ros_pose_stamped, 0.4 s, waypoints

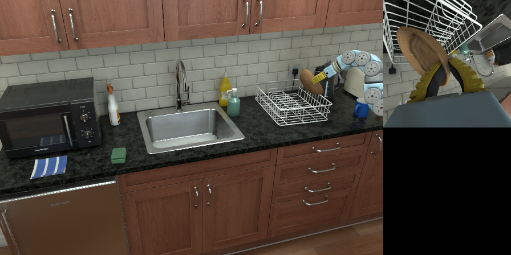R 654 294 262, 55 49 -68, -64 77 3, 5. Base. Camera -821 1367 922, 85 -22 -48, -26 -97 -2
pose: {position: {x: 0.6536, y: 0.2940, z: 0.2618}, orientation: {x: -0.307, y: 0.863, z: 0.152, w: 0.372}}
gripper: {position: 0.0046}
base: {forward: 0.0000, left: 0.0000, turn_left: 0.000}

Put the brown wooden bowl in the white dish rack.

pose: {position: {x: 0.6635, y: 0.2940, z: 0.2588}, orientation: {x: -0.307, y: 0.862, z: 0.151, w: 0.373}}
gripper: {position: 0.0003}
base: {forward: 0.0001, left: -0.0018, turn_left: 0.000}
